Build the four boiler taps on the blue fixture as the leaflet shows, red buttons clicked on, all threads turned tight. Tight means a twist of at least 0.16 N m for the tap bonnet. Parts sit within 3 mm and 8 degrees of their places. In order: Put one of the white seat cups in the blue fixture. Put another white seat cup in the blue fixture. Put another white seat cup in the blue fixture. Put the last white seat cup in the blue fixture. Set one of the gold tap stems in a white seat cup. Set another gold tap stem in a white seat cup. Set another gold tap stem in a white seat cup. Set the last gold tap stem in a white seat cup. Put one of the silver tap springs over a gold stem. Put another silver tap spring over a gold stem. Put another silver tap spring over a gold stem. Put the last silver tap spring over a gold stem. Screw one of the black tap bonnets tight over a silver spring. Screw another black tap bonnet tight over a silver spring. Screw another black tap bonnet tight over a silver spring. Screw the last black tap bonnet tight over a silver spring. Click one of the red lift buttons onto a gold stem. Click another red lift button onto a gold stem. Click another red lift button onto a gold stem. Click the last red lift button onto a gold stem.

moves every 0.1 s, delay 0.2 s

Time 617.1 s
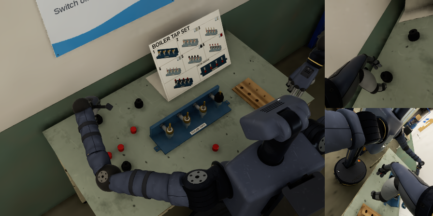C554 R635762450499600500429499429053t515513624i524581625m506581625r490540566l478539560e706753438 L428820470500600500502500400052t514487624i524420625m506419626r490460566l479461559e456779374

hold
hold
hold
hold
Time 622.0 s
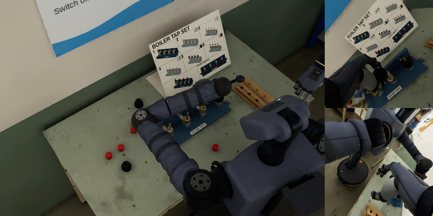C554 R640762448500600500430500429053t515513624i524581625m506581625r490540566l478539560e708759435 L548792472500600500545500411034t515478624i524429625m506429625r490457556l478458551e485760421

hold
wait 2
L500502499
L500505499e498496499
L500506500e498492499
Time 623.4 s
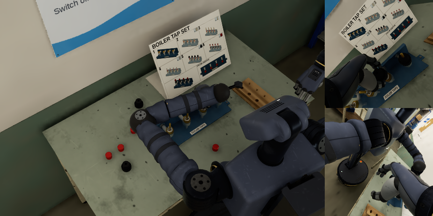C554 R640762448500600500430500429053t515513624i524581625m506581625r490540566l478539560e708759435 L548801472500600500545500411034t515478624i524429625m506429625r490457556l478458551e484760420

L500513500
L500512500
L500509500
L500505499
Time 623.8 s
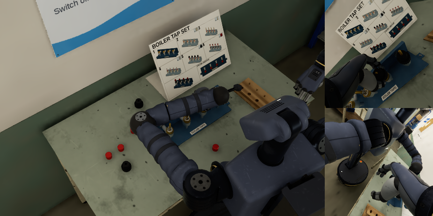C554 R640762448500600500430500429053t515513624i524581625m506581625r490540566l478539560e708759435 L548805472500600500545500411034t515478624i524429625m506429625r490457556l478458551e484763419

hold
hold
L499501500500511500500
L499501500500525500500
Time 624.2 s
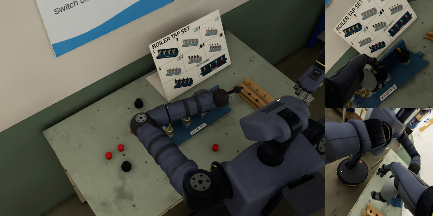C554 R640762448500600500430500429053t515513624i524581625m506581625r490540566l478539560e708759435 L548807472500600500545500411034t515478624i524429625m506429625r490457556l478458551e484764419

L499501500499539500500e473495478
L499502500499548500500t503473492i497514496m500513496
L500502500500552500500
L500502500500552499500e480494479
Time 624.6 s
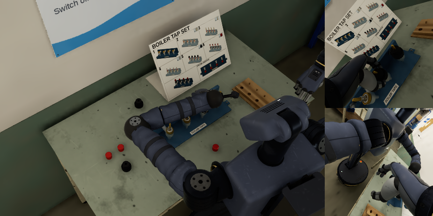C554 R640762448500600500430500429053t515513624i524581625m506581625r490540566l478539560e708759435 L548807472500600500514500401034t516479624i524429625m506429625r490457556l478458551e477763414

L500501500500549499500
L500501500500545499500
L500501500500544499500
L500501500500544499500
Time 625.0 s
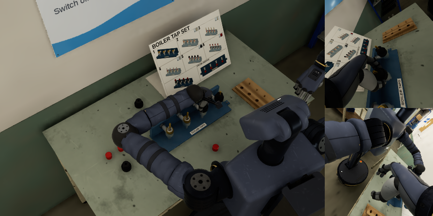C554 R640762448500600500430500429053t515513624i524581625m506581625r490540566l478539560e708759435 L548807472499600500444499417034t517478624i523428625m506429625r490457556l478458551e469761406

L500502500500544499500e512504513
L500502499500547500500t500473492i499514497
L500501499500552500500
L500501500499554500500
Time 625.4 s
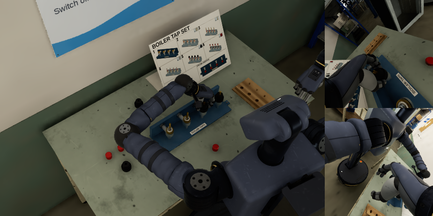C554 R640762448500600500430500429053t515513624i524581625m506581625r490540566l478539560e708759435 L548808472500600500406500467034t517478624i523428625m506429625r490457556l478458551e472763408

L500501500499555500500e542498532
L500501499500555500500
L500501499500554500500
L500501499499554501500e546481524
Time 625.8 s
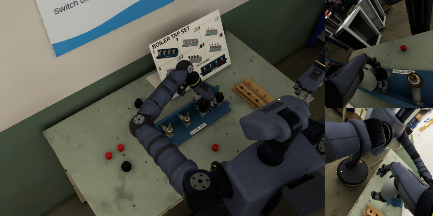C554 R640762448500600500430500429053t515513624i524581625m506581625r490540566l478539560e708759435 L549808472500600500409500541034t516478624i524428625m506429626r490457556l478458551e486765420

L499501499499554501500e544470521
L499501500500545501500
L499500500500534501500e524489508
L499500500500520500500
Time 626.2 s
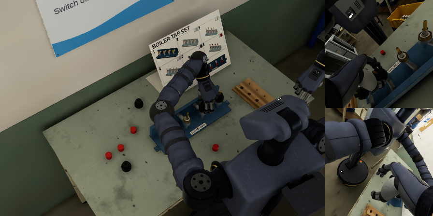C554 R640762448500600500430500429053t515513624i524581625m506581625r490540566l478539560e708759435 L549808472501600500465500594034t516478624i524428625m506429626r490457556l478458551e504757430

hold
hold
L499501500500502501500t501479495i498511498m500511497
L499501500500503501500t500492498i499504499m500504499
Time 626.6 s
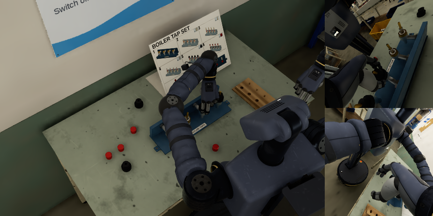C554 R640762448500600500430500429053t515513624i524581625m506581625r490540566l478539560e708759435 L549808472501600500497500600034t515478624i524428625m506429626r490457556l478458551e510754432

L499501500500501500500t500501500i500499500m500499500e499497500
L499501500500497500500t500502500i500498500m500498500e497498499
L499501500500492500500t500503500i500497500m500497500e495500499
L499501500500486500500t501503500i500496500m500496500
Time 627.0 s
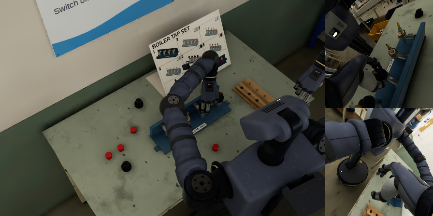C554 R640762448500600500430500429053t515513624i524581625m506581625r490540566l478539560e708759435 L549808472500600500499500600036t515480624i524427625m506428626r490457556l478458551e511754432

L500500500500477500500t500507500i500493500m500492500r500500503l500500502
L500499500500468500500t500505500i500496500m500494499r500500504l501502505e477503492
L500499500501459500500t500503500m500497499r500501504l501503505
L499499500501451500500r500504505l501502505e456502480
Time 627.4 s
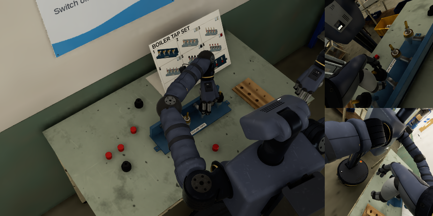C554 R640762448500600500430500429053t515513624i524581625m506581625r490540566l478539560e708759435 L548808472500600500478500598045t515483624i524423625m506423626r490457557l478458551e507755431

L499499499500448499500r500503504l500500503
Re500499500 L499499499500447499500r500502503l500500503e453499472
L500500499501447499500r500500502
L500499500501447499500r500500502e461491469
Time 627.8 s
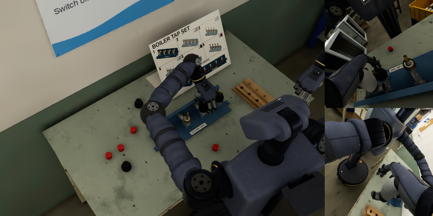C554 R640762448500600500430500429053t515513624i524581625m506581625r490540566l478539560e708759435 L548808472499600500422499562051t515487624i524420625m506420625r490460563l479460557e491756424

L500499500501447499500
L500499500501449499500r500499501e476469475
L500499499501456499500l500500501
L500498499501463499500e496460488
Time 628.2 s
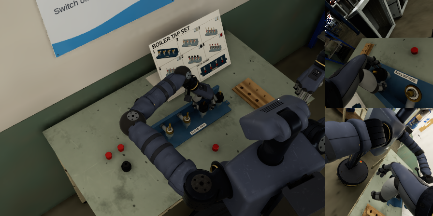C554 R640762448500600500430500429053t515513624i524581625m506581625r490540566l478539560e708759435 L548808472499600499401499489051t515487624i524421625m506420625r490460565l479461559e475752412

L500499499501467499500
L500499500501469500500
L501500499500470500500e509479501
L501500500499471500500
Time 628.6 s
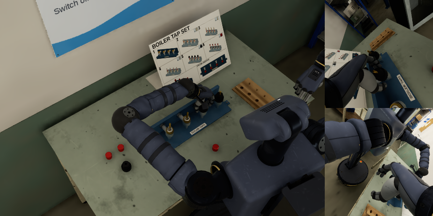C554 R640762448500600500430500429053t515513624i524581625m506581625r490540566l478539560e708759435 L548808472500600500423500436051t515487624i524421625m506420625r490460566l478461560e472736407

L500500500500469500500
L499499501500463500500
R500500500 L500499501501458500500
L501500500501454500500
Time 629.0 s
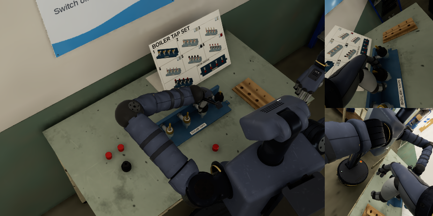C554 R640762448500600500430500429053t515513624i524581625m506581625r490540566l478539560e708759435 L548808472500600499457499410051t515487624i524421625m506420625r490460566l478461560e476729408

L501500500500450500500e533499526
L500500501500447500500
L500500500500446501500e541501527
L501501499499447501500
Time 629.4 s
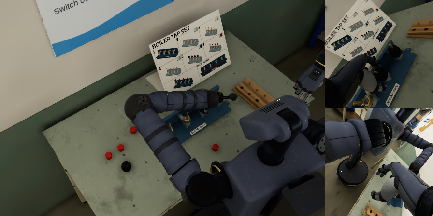C554 R640762448500600500430500429053t515513624i524581625m506581625r490540566l478539560e708759435 L548808472501600500522500402051t515487624i524421625m506420625r490460566l478461560e484730416

L501500499499447500500e540508522
L500501499499447500500
L500500499499447500500
L500501499499447500500e528518513
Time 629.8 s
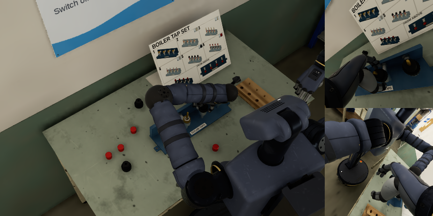C554 R640762448500600500430500429053t515513624i524581625m506581625r490540566l478539560e708759435 L548807472501600501584500446051t515487624i524421625m506420625r490460566l478461560e501732426

L500500500499447500500
L501500500499456500500
L501500499499469500500e513505504
L500501499500479500500e519479500
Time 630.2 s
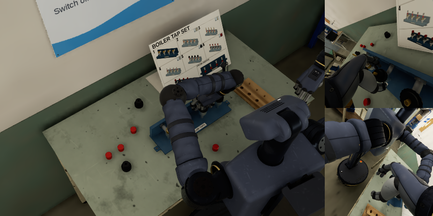C554 R640762448500600500430500429053t515513624i524581625m506581625r490540566l478539560e708759435 L548807472500600500598500521051t515487624i524421625m506420625r490460566l478461560e512739431

L499499500501488500500e516475498
hold
hold
hold
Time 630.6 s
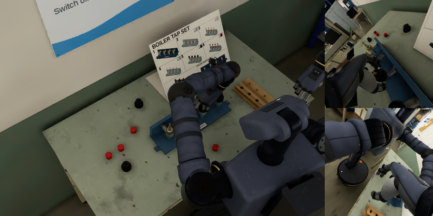C554 R640762448500600500430500429053t515513624i524581625m506581625r490540566l478539560e708759435 L548808472500600500585500553051t515487624i524421625m506420625r490460566l478461560e519735432

hold
L500500499500500500500t500499500i500501500
L500500499500497500500t500495500i500505500m500505500e506493500
L500500500500495500500e511488499
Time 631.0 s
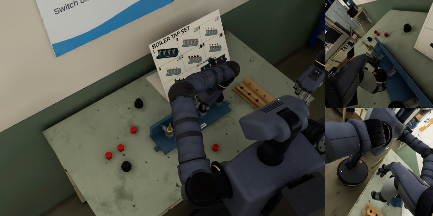C554 R640762448500600500430500429053t515513624i524581625m506581625r490540566l478539560e708759435 L548808472500600500584500554051t515487624i524421625m506420625r490460566l478461560e519735431

L500500500500494500500t500495500i500505500e511488498
L500500500500495500500t500496500i500505500m500505500e509491498
L500499500500499500500t500496500i500505500e504496499
L500500500500504500500t500501500i500505500m500505500e498501500
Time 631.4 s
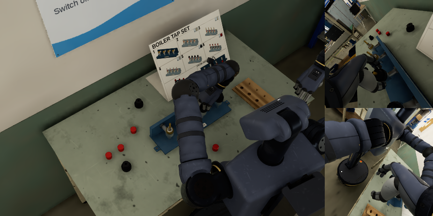C554 R640762448500600500430500429053t515513624i524581625m506581625r490540566l478539560e708759435 L548808472500600500581500558042t515482624i524425625m506425625r490460566l478461560e522731431

L500500500500511500500t500496499i500503499m500502499e493503500
L500500500500517500500t501486497i499507498m500505498r500500498l501500498e489504500
L500501500500527500500t501476494i499511497m500509497r500500497e482509500
L500501500500536500500t501474493i498513497m500511497l501500497e473516499
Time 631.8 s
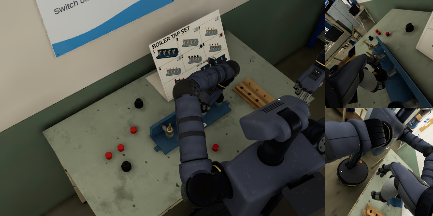C554 R640762448500600500430500429053t515513624i524581625m506581625r490540566l478539560e708759435 L548808472500600500584500554038t516481624i524428626m506428625r490460566l478461560e522730431

L499500499500545500500i499514497m500512497r500500497e465523498
L499500499500550500500i498514497r500500497l500500498e460528495
L499501499500552500500l500500498e459525491
L500501500500552500500t501474493i498513497r500500497l500500498
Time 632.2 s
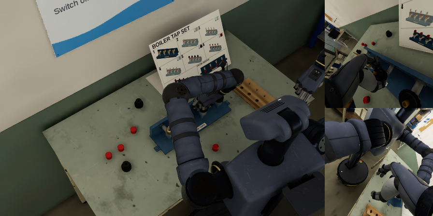C554 R640762448500600500430500429053t515513624i524581625m506581625r490540566l478539560e708759435 L548808472500600500600500506035t516479624i524429625m506429625r490460563l479460557e511736430

L500501500500553500500
L499501499500553500500r500499497l500499498
L499501499500553500500e461493475
L499501499500553500500
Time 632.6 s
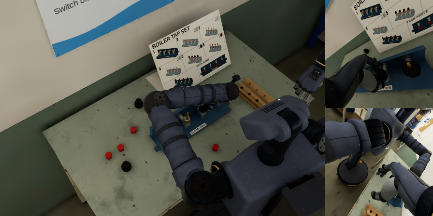C554 R640762448500600500430500429053t515513624i524581625m506581625r490540566l478539560e708759435 L549808472500600500576500435035t515479624i524430625m506429625r490460560l479460555e495741425

L499501499500553500500r499499498l500499498
L498501499500551500500e466501471
L498501499500547499500
L498502499499542499500
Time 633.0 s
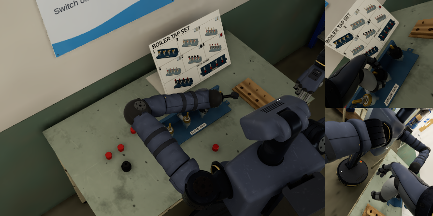C554 R640762448500600500430500429053t515513624i524581625m506581625r490540566l478539560e708759435 L549807472499600500509500400034t516479624i524429625m506429625r490459558l478459553e479740414

L498502499499539499500t501475493r500498499l500500499
L498501500500536499500
L498501500500534499500
L498501500499534500500
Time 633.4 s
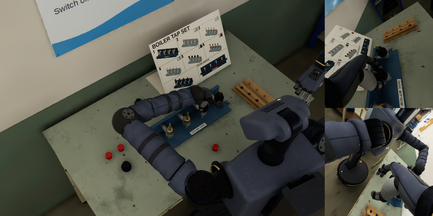C554 R640762448500600500430500429053t515513624i524581625m506581625r490540566l478539560e708759435 L549807472499600500447500415034t516478624i524429626m506429625r490458556l478458551e471740407

L498502500499536500500
L499502500499538500500
L499501500499542500500
L499502500499548500500
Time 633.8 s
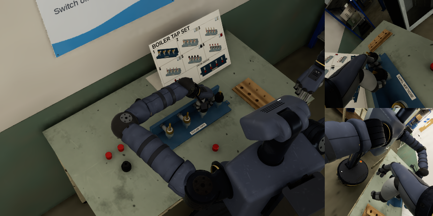C554 R640762448500600500430500429053t515513624i524581625m506581625r490540566l478539560e708759435 L549808472499600501412500452034t516478624i524429626m506429625r490457556l478459551e470748407

L499502501498551500500
L499501501498553500500e539509530
L499501500499553500500
L499501500499553500500e545497527
